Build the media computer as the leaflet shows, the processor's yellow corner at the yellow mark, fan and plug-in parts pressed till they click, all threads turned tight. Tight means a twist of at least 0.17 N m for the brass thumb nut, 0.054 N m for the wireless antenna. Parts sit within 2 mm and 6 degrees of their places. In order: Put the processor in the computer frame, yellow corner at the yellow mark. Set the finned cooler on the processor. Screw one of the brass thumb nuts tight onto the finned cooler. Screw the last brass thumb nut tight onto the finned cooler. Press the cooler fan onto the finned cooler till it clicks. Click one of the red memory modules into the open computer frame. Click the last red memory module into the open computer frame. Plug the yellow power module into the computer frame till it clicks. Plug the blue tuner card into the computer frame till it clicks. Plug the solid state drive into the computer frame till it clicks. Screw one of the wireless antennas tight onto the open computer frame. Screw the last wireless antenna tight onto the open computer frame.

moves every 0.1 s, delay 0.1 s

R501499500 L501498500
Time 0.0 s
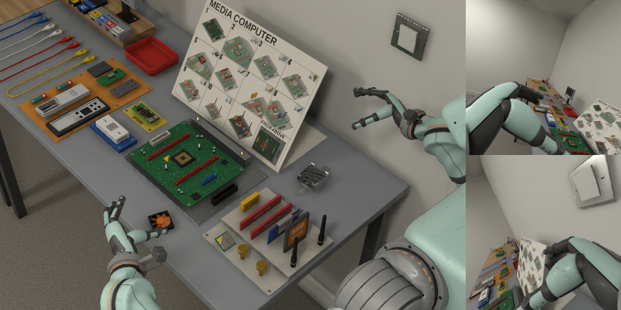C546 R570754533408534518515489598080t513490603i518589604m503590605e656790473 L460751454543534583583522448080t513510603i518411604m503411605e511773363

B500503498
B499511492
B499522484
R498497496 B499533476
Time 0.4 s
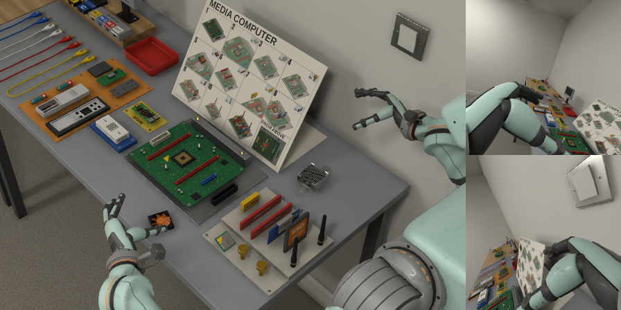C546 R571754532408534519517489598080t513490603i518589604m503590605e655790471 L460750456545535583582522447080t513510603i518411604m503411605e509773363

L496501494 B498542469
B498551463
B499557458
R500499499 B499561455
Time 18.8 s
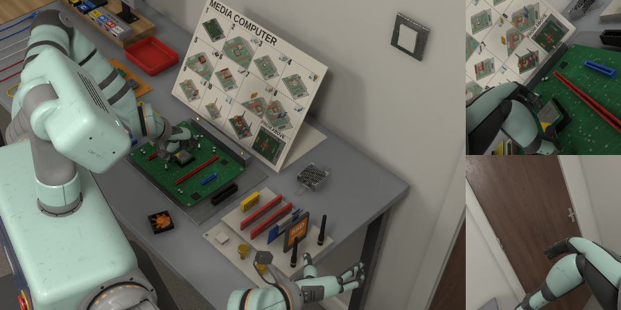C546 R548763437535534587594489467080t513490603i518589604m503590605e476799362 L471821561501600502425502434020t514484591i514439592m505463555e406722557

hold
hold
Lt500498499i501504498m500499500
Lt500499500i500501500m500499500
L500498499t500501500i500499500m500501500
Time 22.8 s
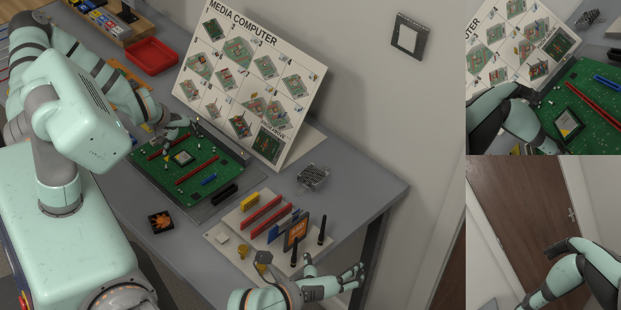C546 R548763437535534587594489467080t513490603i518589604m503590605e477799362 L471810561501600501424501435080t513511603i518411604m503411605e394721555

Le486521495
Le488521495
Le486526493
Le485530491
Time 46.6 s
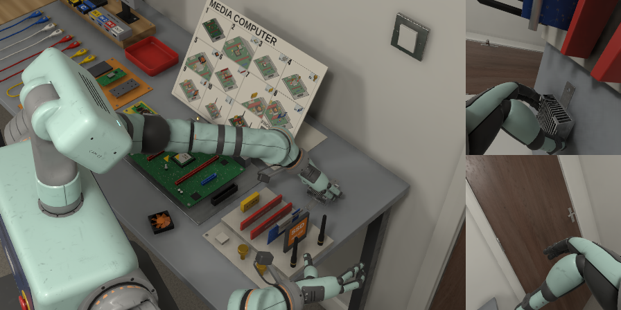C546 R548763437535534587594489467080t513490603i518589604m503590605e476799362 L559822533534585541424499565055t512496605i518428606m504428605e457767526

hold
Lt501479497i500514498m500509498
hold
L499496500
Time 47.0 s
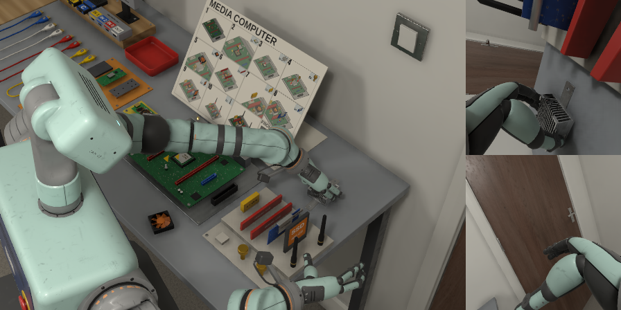C546 R548763437535534587594489467080t513490603i518589604m503590605e476799362 L559822533534585541424499565051t513493605i518430606m504429605e457767526

L498486500
L495474500
L486465503
L475463506499501500500
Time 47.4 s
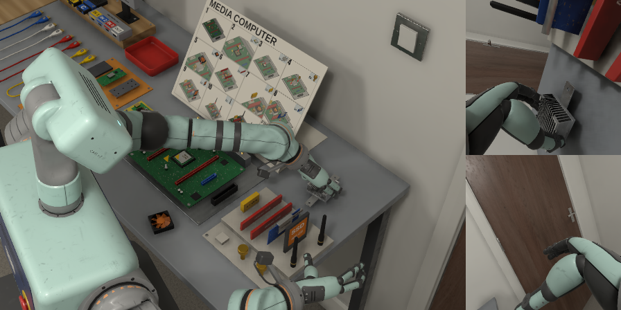C546 R549763437535534587594489467080t513490603i518589604m503590605e476799362 L558816534534585541424499565050t513493605i518430605m504430605e455766528

L461471510
L451480513500502500500
L447489514
L446495515500502500500
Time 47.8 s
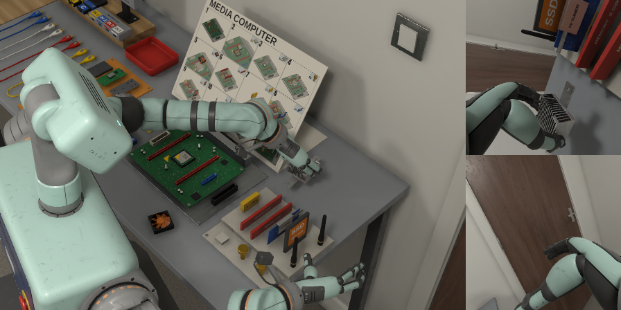C546 R548763437535534587594489467080t513490603i518589604m503590605e476799362 L543804538535585540425500567050t513493605i518430605m504430605e439764540

L446497515499503500500
L446498514e448491511
L446498514500502501500e449488508
L445498515500503501500
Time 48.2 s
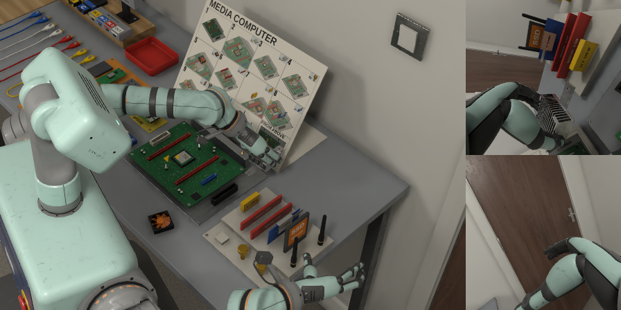C546 R548763437535534587594489467080t513490603i518589604m503590605e476799362 L519803545537585538427500569050t513493605i518430605m504430605e415761547

L445498515
L446498514500502500500
L446499514500502500500
L448501514500502500500
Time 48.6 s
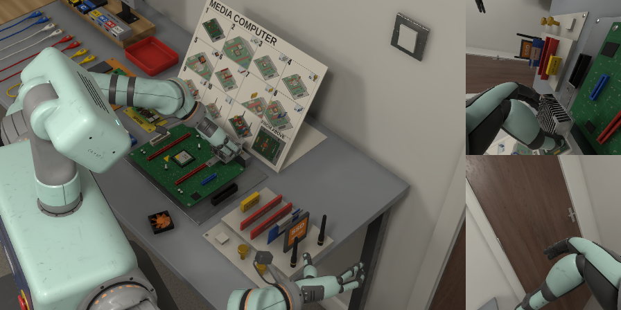C546 R548763437535534587594489467080t513490603i518589604m503590605e476799362 L496802551538585537430500571050t513493605i518430605m504430605e393752550

L451506513500502500500
L456511512500502500500
L470516508
L485517504
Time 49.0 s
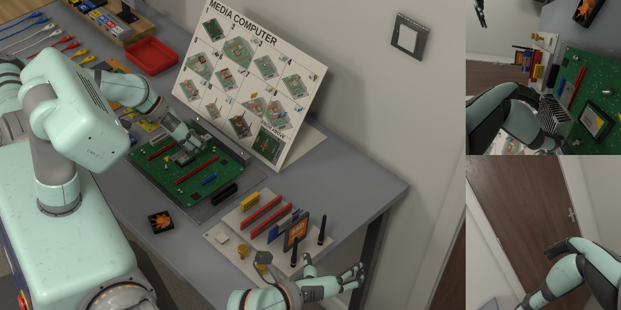C546 R548763437535534587594489467080t513490603i518589604m503590605e476799362 L475806558539585536432500574050t513493605i518430605m504430605e377743546

L495510501
hold
hold
hold
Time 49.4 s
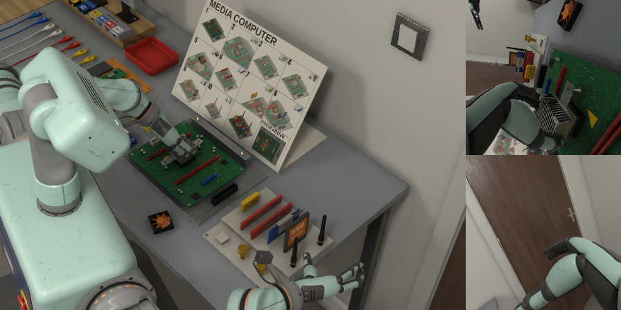C546 R548763437535535587594489467080t513490603i518589604m503590605e476799362 L471811559539585535433500574050t513493605i518430605m504430605e375747544

hold
hold
hold
L500497499
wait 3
L500499498
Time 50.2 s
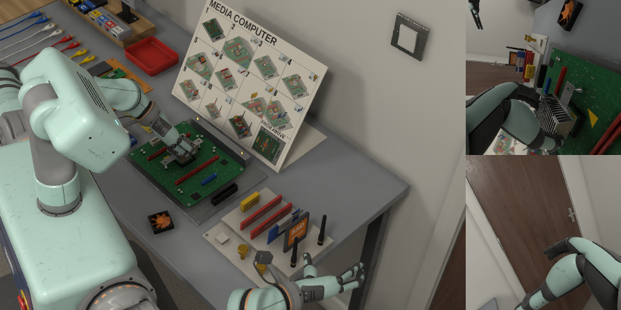C546 R548763437535535587594489467080t513490603i518589604m503590605e476799362 L471811559539585536432500574050t513493605i518430605m504430605e375746544

L500501498
L500503499501501500500
L500503499
L500503499
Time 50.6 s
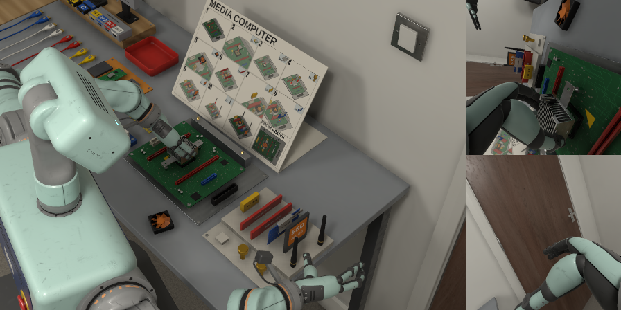C546 R548763437535535587594489467080t513490603i518589604m503590605e476799362 L471812559539585536433500574050t513493605i518430605m504430605e375748544

L500503498
L500503498
L499503499
L499503499
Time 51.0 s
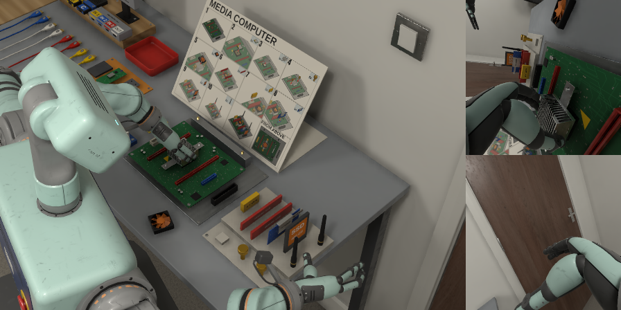C546 R548763437535535587594489467080t513490603i518589604m503590605e476799362 L471815559539585536433500574050t513493605i518430605m504430605e375750543

hold
L500498498501500500500
hold
hold
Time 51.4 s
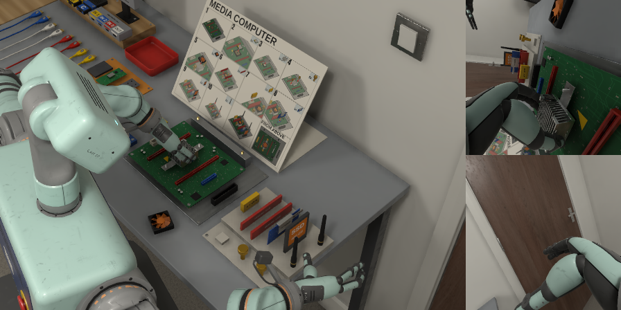C546 R548763437535534587594489467080t513490603i518589604m503590605e476799362 L471816559540584536433499574051t512493605i518430605m504430605e375751543

L500499499t501486499i499508499m500505499
Lt500497500i500502500m500501500
L499498499t500501500i500499500m500499500
Lt500501500i500499500m500498500
Lt500501500i500498500m500498500
Lt500502500i500498500m500498500
L500498499t500506500i500492500m500494500
Lt500505500i500494500
Lt500503500
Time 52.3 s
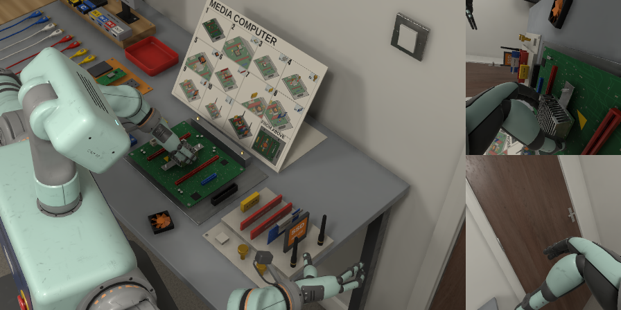C546 R548763437535535587594489467080t513490603i518589604m503590605e476799362 L471816559540584536433499574059t512498605i518425605m504426605e375751543

hold
hold
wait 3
L500495499
L500486498
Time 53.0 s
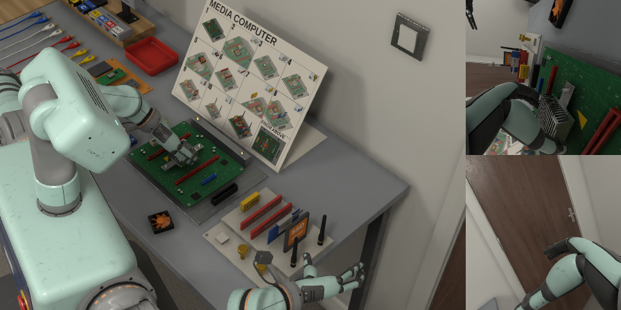C546 R548763437535534587594489467080t513490603i518589604m503590605e476799362 L471816559540584536433499574066t512501604i518422605m503422605e375751543

L502479493499499500500t501499500i500501500m500501500
L508477483497495501500t501493501i500505501m500503501
L514478473494492502500t500497500i500503500m500503500
L520483463492490503500t500496500i500503500e513495508
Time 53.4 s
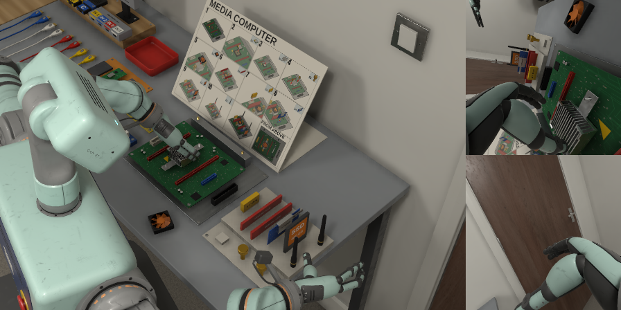C546 R548763437535534587594489467080t513490603i518589604m503590605e476799362 L473809556538585536431500572063t513499605i518423605m504423605e376744545

L523489456491488504500t500502500i500499500e515516503
L524493454491487504500t500501500i500499500e518532498
L524495455490486504500t500494500i500504500m500502500e522540494
L524495456490486504500t500498500i500502500m500503501e527542492
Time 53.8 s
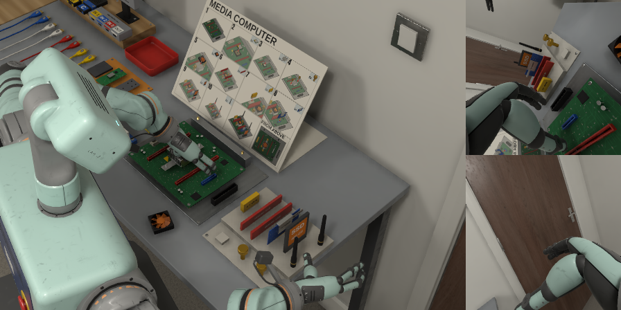C546 R548763437535535587594489467080t513490603i518589604m503590605e476799362 L483804536525592530418504557060t513497605i518425606m504425605e382749547

L524495455490486504500t500497500i500504500m500505501
L523496455490486504500t500497500i500503500m500504500
L523497455491487504500i500504500m500505500
L523497455491487504500i500504500
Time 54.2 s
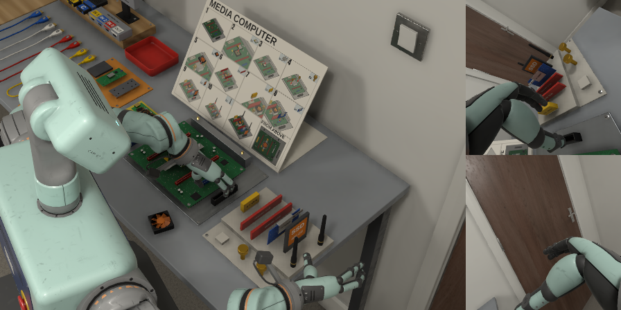C546 R548763437535535587594489467080t513490603i518589604m503590605e476799362 L493803516513597520407505537050t513493605i518429606m504430605e396766543

L523497455491486504500t500497500i500504500m500504500
L523498456491487504500t500497500i500503500
L521502458491488504500t500496500i500504500m500503500e538525470
L519508462492488503500e531523468
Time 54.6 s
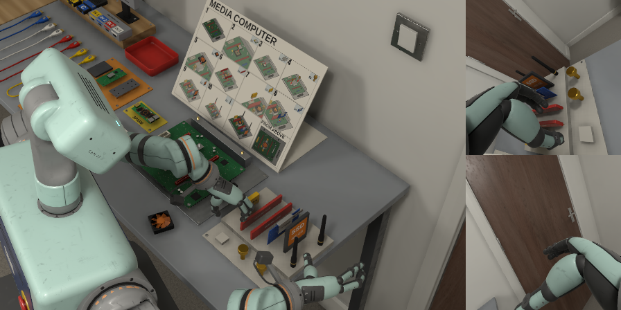C546 R548763437535534587594489467080t513490603i518589604m503590605e476799362 L503803496504600509402502517043t513489605i518434606m504434606e415779534

L516513469493490502500t500500499i500501500m500501500e522518472
L509516481496494502500t500494499i500505499m500503499
L503514491498498501500t500497500i500501500m500501500
L500507497t500499500i500499500m500499500
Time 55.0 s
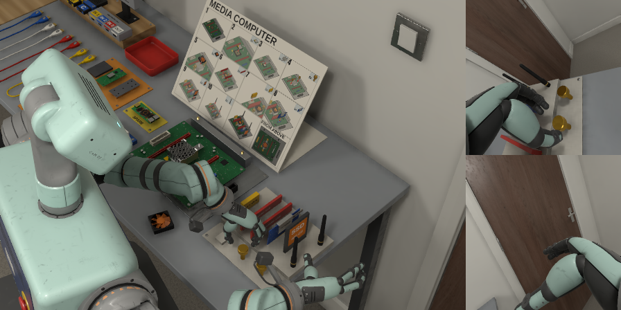C546 R549763437535534587594489467080t513490603i518589604m503590605e476799362 L509810484499600501400499505035t513486604i518438605m504437605e425787522

Lt500501500i500498500m500499500
hold
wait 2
Lt500499500
L499499501
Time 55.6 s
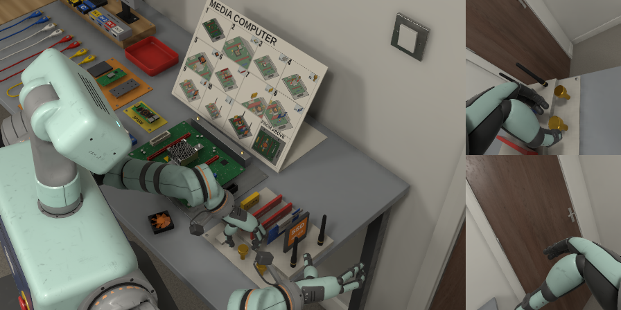C546 R548763437535534587594489467080t513490603i518589604m503590605e476799362 L509811484499600500400499505037t513486604i518436605m504436605e425788521

hold
L499499500
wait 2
L499504500500499499500
L499509501
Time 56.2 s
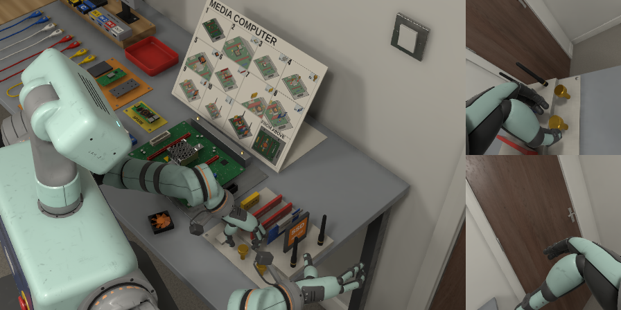C546 R548763437535534587594489467080t513490603i518589604m503590605e476799362 L509811484499600500400499505036t513485604i518436605m504436605e424788521

L499511501
L499510500t500498500i500503500m500503500
L499505500t500495500i500505500m500505500
hold
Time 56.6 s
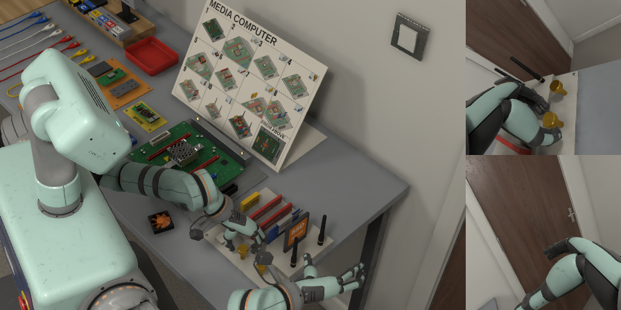C546 R548763437535534587594489467080t513490603i518589604m503590605e476799362 L509816485500600500400500504035t513484604i518437605m504437605e422789520

Lt500496500i500505500m500505500
L500499499t500497500i500505500m500505500
Lt500497500i500505500m500505500
Lt500496500i500505500m500505500
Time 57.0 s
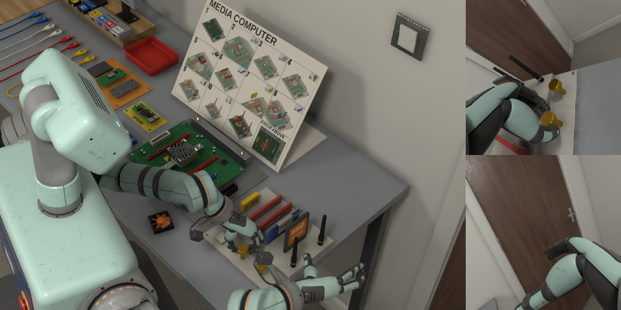C546 R548763437535534587594489467080t513490603i518589604m503590605e476799362 L509817485500600500400500504024t513480604i518443605m504443605e422789520

L499498500t499496500i500505500m500505500
Lt499500500i500501500m500501500
Lt500496499i500502499
Lt501491497i500504498m500501498
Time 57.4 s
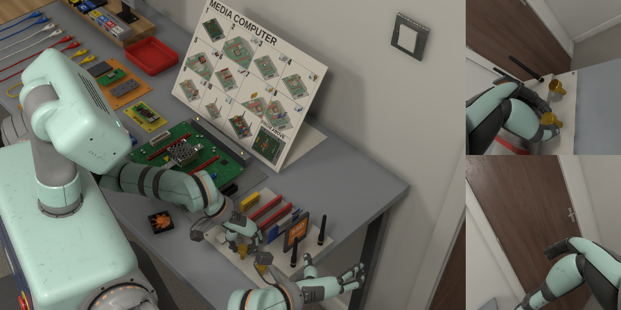C546 R548763437535534587594489467080t513490603i518589604m503590605e476799362 L509816485500600500400500504019t513478605i518447606m504447606e422789520

Lt501488497i500506498m500503498
Lt501490497
L499497499i499507498m500504499
L499488500t501491498
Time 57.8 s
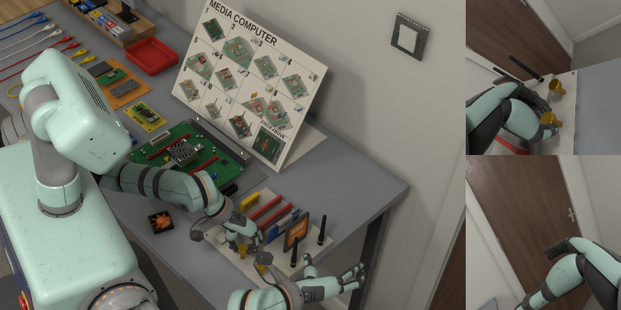C546 R548763437535534587594489467080t513490603i518589604m503590605e476799362 L509816485500600500400500504017t513476604i518447605m504446605e422789520

L499478502499499499500
L496473509500493500500
L492473520500485500500
L488478534500476500500
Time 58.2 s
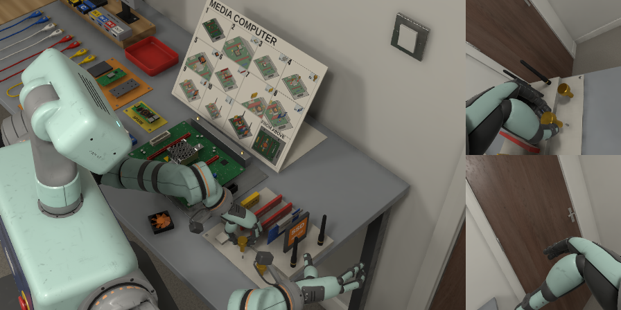C546 R548763437535534587594489467080t513490603i518589604m503590605e476799362 L508809487500600500400500500017t513477604i518447605m503447605e423788521

L484484545500468500500
L481490550500464501500
L481494551500463501500
L482496551501463501500
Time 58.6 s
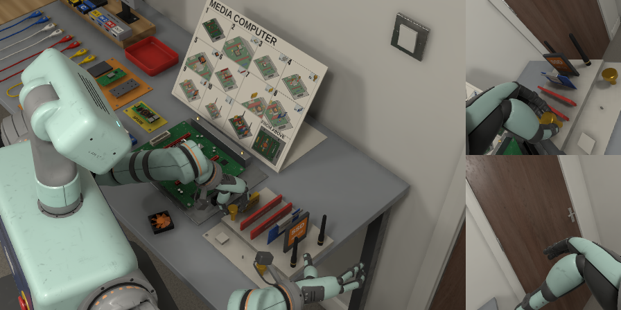C546 R548763437535534587594489467080t513490603i518589604m503590605e476799362 L502802505500600499410500457017t513477604i518447605m503447605e418790519

L482496552501462501500
L482496551501462500500e505507484
L482496551501463500500e510505486
L481496552501463501500e517503487
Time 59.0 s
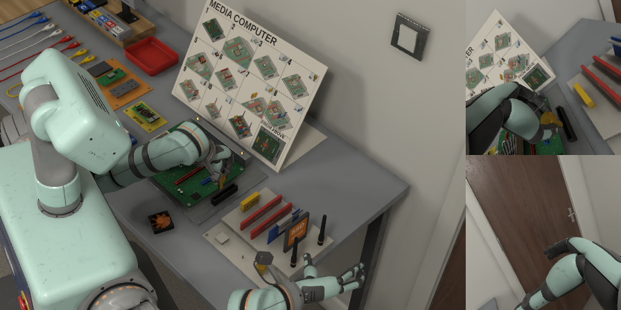C546 R548763437535534587594489467080t513490603i518589604m503590605e476799362 L496801525500600498441499419017t513477604i518447605m503447605e418794512

L481497551501463501500e522501490
L482498551501463501500e525498495
L482499550501463501500e526494501
L482504547501465501500e522491506
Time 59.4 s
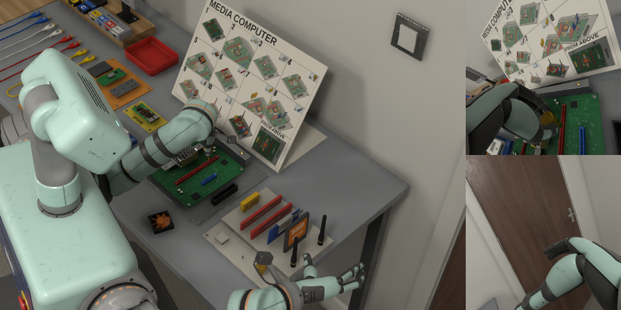C546 R548763437535534587594489467080t513490603i518589604m503590605e476799362 L488800550501600498499498400017t513477604i518447605m503447605e426794508

L484510541501469501500e516491510
L489515528501479501500
L494516514501490500500
L497510505501496500500
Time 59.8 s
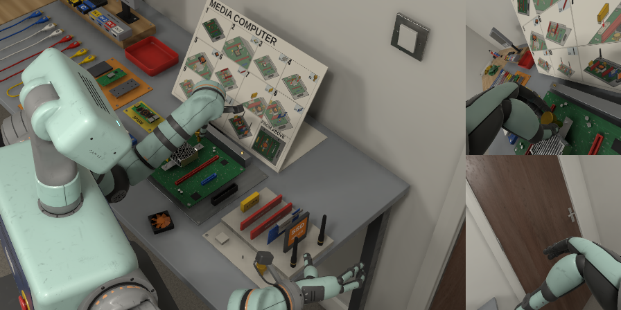C546 R548763437535534587594489467080t513490603i518589604m503590605e476799362 L482803567500600498540498408017t513477604i518447605m503447605e433791511

hold
hold
hold
hold
